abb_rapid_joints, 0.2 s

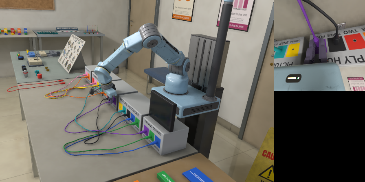R joints -27 56 -48 109 28 64 116, 503 -51 58, -25 0 -97, 0 -100 0, 11. Torso joints 559. Base. Camera 1020 1116 630, -48 -80 -37, -87 49 7
MoveAbsJ [-26.6,55.6,-47.8,108.5,27.9,63.8,116.5], vmax, fine, tool0;
g_MoveTo 11.2;
Set_torso [559.2];
Set_base [0.0,0.0,0.0];

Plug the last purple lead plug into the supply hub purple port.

MoveAbsJ [-26.9,54.9,-47.9,110.5,28.3,62.8,116.0], vmax, fine, tool0;
g_MoveTo 0.4;
Set_base [0.0,-0.1,0.0];
